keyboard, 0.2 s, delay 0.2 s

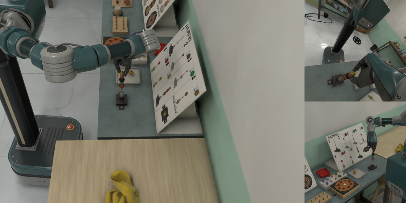R -50 894 942, 0 100 0, -80 0 59, 5, tips 16 32 124, 16 58 126, 6 44 64, -10 41 57, -21 40 52. Base. Camera 1069, 6 75 66, 100 -8 0

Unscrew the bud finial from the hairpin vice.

> s1 q23 x5 thumb -1 -1 1 ring 0 1 -1
